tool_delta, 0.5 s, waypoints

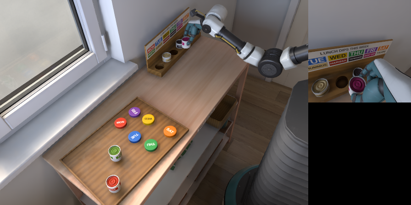R 105 740 1100, -44 89 -10, -23 0 97, 24, tips 14 19 124, 15 71 125, 6 45 63, -10 43 56, -22 42 51. Base. Camera 848, -6 74 68, 100 8 0

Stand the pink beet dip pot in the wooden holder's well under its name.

R441583471484500532485t501513498i502487497m500499501r500500500l500500500 B500500500
